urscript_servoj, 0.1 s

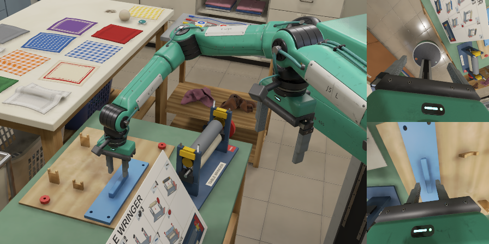R joints 63 59 -87 84 -102 69 -16, 587 -450 88, -1 0 -100, 67 -74 0, 41. L joints 109 29 -82 118 113 -97 92, 420 57 492, 0 0 -100, 0 -100 0, 110. Torso joints 733. Base. Camera 952 572 999, -42 -72 -55, -87 48 4
servoj([1.1032, 1.0358, -1.5123, 1.4653, -1.7813, 1.2088, -0.2747]) # right
rq_move(161) # right
servoj([1.8994, 0.5019, -1.4343, 2.0651, 1.9656, -1.6861, 1.6066]) # left
rq_move(0) # left
set_torso([0.733])
set_base([0.000, 0.000, 0.0000])

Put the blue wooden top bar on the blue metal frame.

servoj([1.0667, 1.0132, -1.5193, 1.4340, -1.8014, 1.1604, -0.2734]) # right
set_base([0.000, 0.000, 0.0003])
